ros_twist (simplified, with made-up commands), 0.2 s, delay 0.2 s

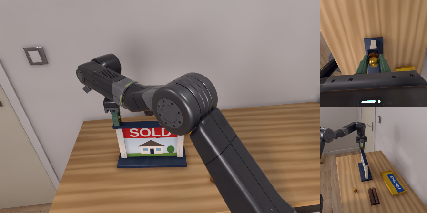R 586 456 220, 0 0 -100, 100 -1 0, 29. Camera -43 293 682, 84 -1 -54, -3 -100 -3

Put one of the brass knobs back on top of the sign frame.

twist: {linear: {x: 0.000, y: 0.000, z: 0.000}, angular: {x: -0.01, y: 0.03, z: -0.21}}
gripper: {position: 0.000}
